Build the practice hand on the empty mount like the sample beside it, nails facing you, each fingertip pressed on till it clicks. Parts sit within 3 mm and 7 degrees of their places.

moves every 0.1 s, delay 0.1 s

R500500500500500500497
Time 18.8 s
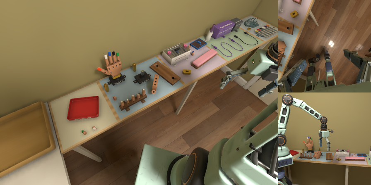C556 R607615332500600499596500473138e557500276

R498504507
R495510518500499500490
R492517533500498500500
R490523545500497500488
R488527551500497500500
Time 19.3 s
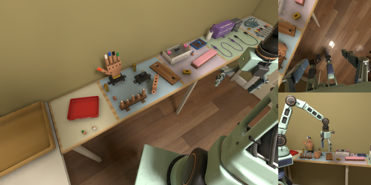C556 R604620342500600499597500475126e559502282

R487528554501497500486
R487528555501496500500
R487527554501495500485
R487527554501495500500
R487528554502495500485
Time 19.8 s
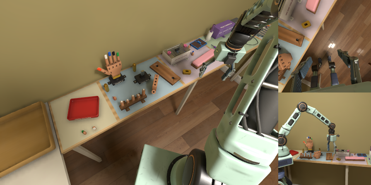C556 R597636371500600498598500483098e564515305

R487529555502496500500
R487528554501496500487
R488527554501496499500
R488528554502496499492
R489530548502496500500
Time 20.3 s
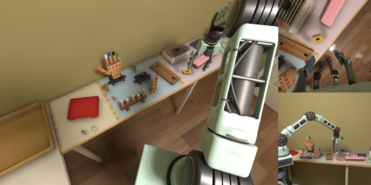C556 R590651401500600499600500491078e565538326

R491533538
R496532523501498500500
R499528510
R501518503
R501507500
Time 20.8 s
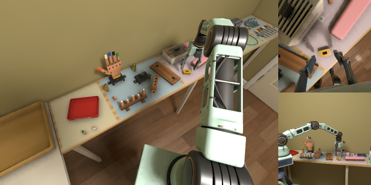C556 R586667415500600499600500495074e565562338

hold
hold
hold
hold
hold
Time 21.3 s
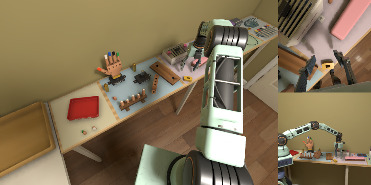C556 R586668415500600500600500495074e565562338

R500498495500488500496
R499496490501474500490
R499493487501463500500
R499493486500455499489
R499494487500452499500
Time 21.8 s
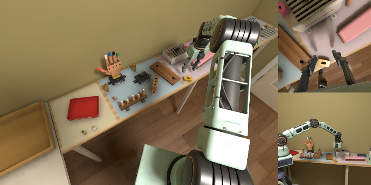C556 R586666410500600500593500537063e567556335

R499495487500451500493
R499494487500452500500
R498494486500454500500
R499496488500466500500
R500501490500479500500
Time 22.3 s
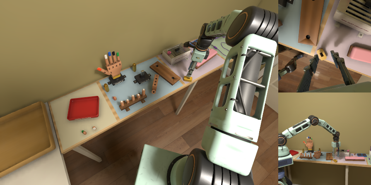C556 R585663403500600500531500595052e573548330

R499509494500491500500
R499514498
R500511500
R500503500500500500500
R500499500
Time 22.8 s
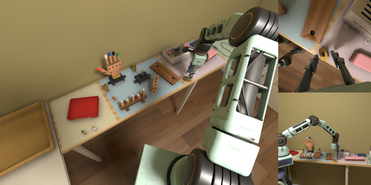C556 R585668401500600500519500598052e575548329

hold
hold
hold
R500509497
R500518495499501500500
R500519496
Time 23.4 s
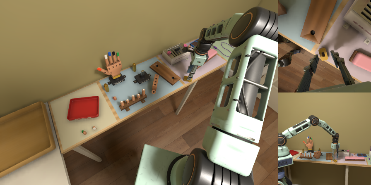C556 R585669401500600501518500598052e575548329

R499514499
R500507500
hold
hold
R500500500
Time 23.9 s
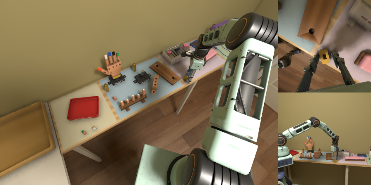C556 R585675400500600500519500598052e576552331

R500500500500500500460
R500500500500500500460
R500500500500500500460
R500500500500500500460
R500500500500500500467
hold
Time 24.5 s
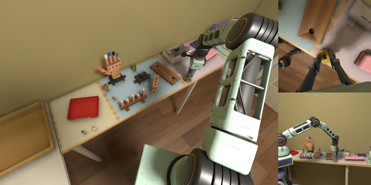C556 R585675400500600500519500598031e576552331

R500499500
R500491500
R500479500
R500464500500497500500
R498454500500494500500
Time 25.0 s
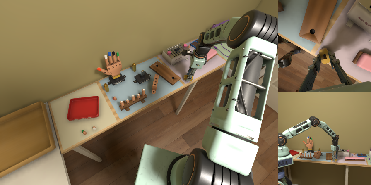C556 R585671400500600500519500598030e575549329

R491450500500491500500
R480453498500490500500
R464466496500488500500
R451483494499487500500
R443495495499487500500
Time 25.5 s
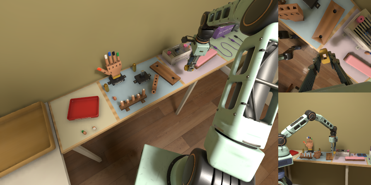C556 R577647399500600501502499600030e571534322

R441500494499486500500
R441502493500486500500
R441502493500486501500
R441502494500486501500
R442502494500486501500
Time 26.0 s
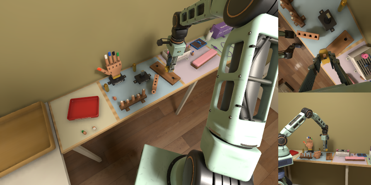C556 R545646395500600500476500597030e558529322

R441501493500487500500
R442502493500488500500
R446504494500490500500
R454506495500492501500e476506505
R470511497500494501500
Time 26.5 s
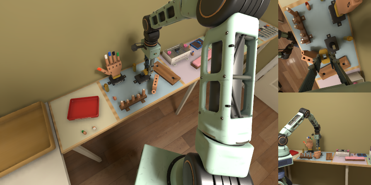C556 R514648391501600500454500589030e545530324

R485514499500497501500
R495511500500499501500
hold
hold
hold
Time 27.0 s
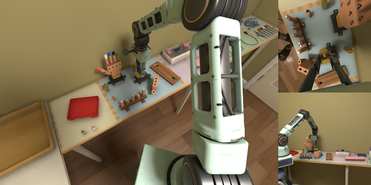C556 R505652391500600500449500586030e540533327

hold
R504500510
R507500521500500499500
R508503526
R507504524
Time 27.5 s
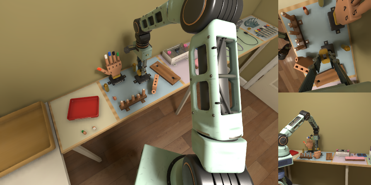C556 R507652396500600499449501586030e540536329

R505506514
R502508505
R500510500
R500511500
R501514500
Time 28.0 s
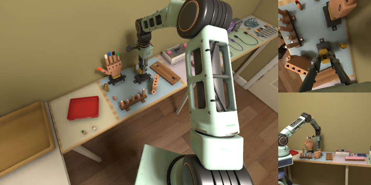C556 R508657401500600500449500586030e540542333

R500516500
R500517500
R500515500
R500509500
hold
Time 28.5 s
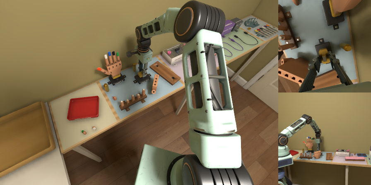C556 R508665401500600500449500586030e540547335

hold
R500501500500500500513
hold
hold
R500500500
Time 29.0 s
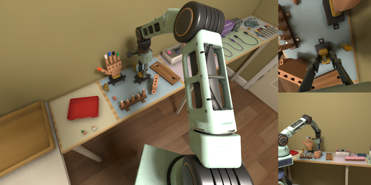C556 R508665401500600500449500586043e540547335

hold
hold
R500495500
R500487500
R500479500500499500500
R500474500
